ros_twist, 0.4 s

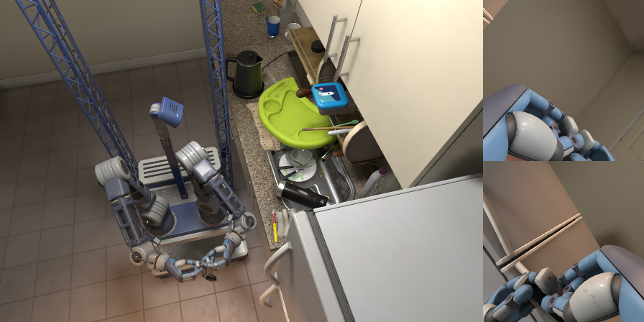R 584 50 1067, -3 100 -4, 99 3 14, 0, tips 14 28 104, 14 51 106, 4 31 87, -9 34 91. L 580 79 1087, 15 -98 13, -98 -17 -14, 0, tips 13 -30 103, 14 -48 104, 5 -31 73, -8 -31 70. Camera 938 139 2238, -53 11 -84, 22 98 -1

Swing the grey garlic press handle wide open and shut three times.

right_twist: {linear: {x: -0.002, y: 0.015, z: 0.001}, angular: {x: -0.02, y: 0.00, z: 0.01}}
right_gripper: {position: 0.000}
right_thumb: {thumb_x: 0.000, thumb_y: 0.000, thumb_z: 0.000}
right_index: {index_x: 0.000, index_y: 0.000, index_z: 0.000}
right_middle: {middle_x: 0.000, middle_y: -0.002, middle_z: 0.000}
right_ring: {ring_x: 0.003, ring_y: -0.019, ring_z: -0.010}
left_twist: {linear: {x: 0.003, y: -0.015, z: -0.001}, angular: {x: 0.02, y: 0.01, z: -0.01}}
left_gripper: {position: 0.000}
left_thumb: {thumb_x: 0.000, thumb_y: 0.000, thumb_z: 0.000}
left_index: {index_x: 0.000, index_y: 0.000, index_z: 0.000}
left_middle: {middle_x: -0.002, middle_y: 0.001, middle_z: 0.011}
left_ring: {ring_x: 0.000, ring_y: 0.003, ring_z: 0.012}
